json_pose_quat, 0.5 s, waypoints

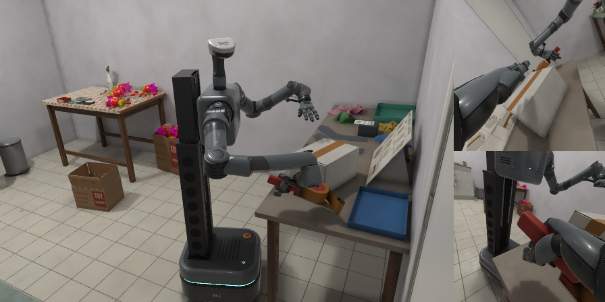R 324 -343 78, -46 9 -88, -23 95 22, 0, tips 21 45 119, 24 37 78, 6 33 75, -12 27 70. L 469 131 214, 5 -40 -91, -15 90 -40, 26, tips 58 -103 74, 33 -142 97, 6 -150 106, -22 -144 97. Base. Camera 325 -1571 820, -15 90 -40, 99 14 -5
{"right": {"position": [0.324, -0.343, 0.078], "rotation": [0.228, 0.140, -0.960, -0.079], "gripper": 0.000, "thumb": [0.021, 0.045, 0.119], "index": [0.024, 0.037, 0.078], "middle": [0.006, 0.033, 0.075], "ring": [-0.012, 0.027, 0.070]}, "left": {"position": [0.469, 0.131, 0.214], "rotation": [0.011, -0.078, 0.975, -0.206], "gripper": 0.026, "thumb": [0.058, -0.103, 0.074], "index": [0.033, -0.142, 0.097], "middle": [0.006, -0.150, 0.106], "ring": [-0.022, -0.144, 0.097]}, "base": [0.000, 0.000, 0.000]}

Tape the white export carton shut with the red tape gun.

{"right": {"position": [0.323, -0.341, 0.047], "rotation": [0.229, 0.120, -0.963, -0.082], "thumb": [0.021, 0.057, 0.115], "index": [0.024, 0.035, 0.072], "middle": [0.006, 0.032, 0.071], "ring": [-0.012, 0.027, 0.065]}, "left": {"position": [0.469, 0.131, 0.215], "index": [0.034, -0.142, 0.097], "middle": [0.006, -0.153, 0.102]}}
